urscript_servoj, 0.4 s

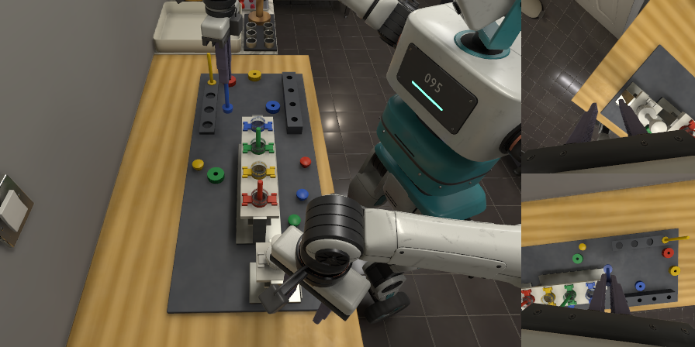R joints 119 46 -102 81 -72 102 -110, 506 -299 251, 0 0 -100, -57 -82 0, 10. L joints 120 36 -119 73 -64 88 59, 548 268 195, 0 0 -100, 47 -88 0, 50. Torso joints 392. Base. Camera 691 401 777, -23 -57 -79, -93 36 2
servoj([2.0742, 0.7974, -1.7873, 1.4093, -1.2541, 1.7722, -1.9249]) # right
rq_move(236) # right
servoj([2.0919, 0.6211, -2.0769, 1.2800, -1.1167, 1.5297, 1.0300]) # left
rq_move(155) # left
set_torso([0.392])
set_base([0.000, 0.000, 0.0000])

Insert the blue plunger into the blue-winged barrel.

servoj([2.1435, 0.7129, -1.7064, 1.5418, -1.1389, 1.8230, -1.6758]) # right
rq_move(255) # right
